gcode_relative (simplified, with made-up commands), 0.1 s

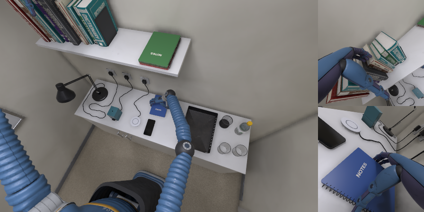R 865 64 4, -12 0 -99, -7 100 1, 116, tips 15 -49 122, 23 126 133, 6 129 131, -11 126 129. L 773 415 952, 0 0 -100, -100 0 0, 116, tips 15 27 139, 23 -111 142, 6 -111 142, -10 -112 137. Camera 361 -256 1234, 37 24 -90, 34 -93 -11

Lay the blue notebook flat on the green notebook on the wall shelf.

T1 G91 G1 X-0.6 Y-4.9 Z0.7 A-0.1 B0.0 C-0.4 S116.2
T1 M100 (thumb) 0.0 8.1 4.1
T1 M100 (index) -0.1 -6.0 1.7
T1 M100 (middle) -0.2 -3.7 0.7
T2 G91 G1 X0.3 Y0.1 Z-0.2
